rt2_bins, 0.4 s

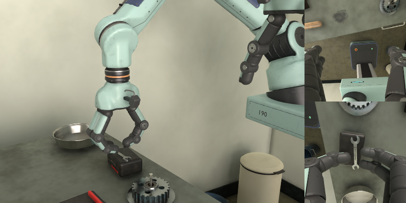R 670 -213 64, 0 0 -100, 100 8 0, 19, tips 0 -21 158, 15 20 160, -15 20 160. L 504 128 281, 0 0 -100, 0 -100 0, 152, tips 0 92 177, 15 -91 178, -15 -91 178. Camera 942 446 387, -47 -84 -27, -87 49 0

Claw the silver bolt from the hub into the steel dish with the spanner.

0 128 127 129 128 128 133 222 128 128 128 128 128 128 128 128 128 128 128 128 128 128 128 0 128 128 128 128 128 128 128 128 128
